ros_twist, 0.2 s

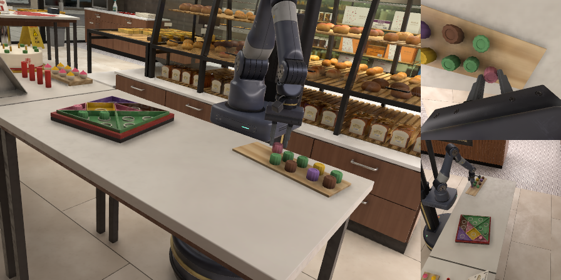R 296 286 871, -1 -1 -100, 43 -90 0, 31. Base. Camera 1285 745 1269, -75 -55 -36, -62 78 11

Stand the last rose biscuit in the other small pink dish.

twist: {linear: {x: 0.023, y: -0.092, z: 0.142}, angular: {x: 0.00, y: 0.00, z: 0.00}}
gripper: {position: 0.026}
cmd_vel: {linear: {x: 0.000, y: 0.000}, angular: {z: 0.00}}
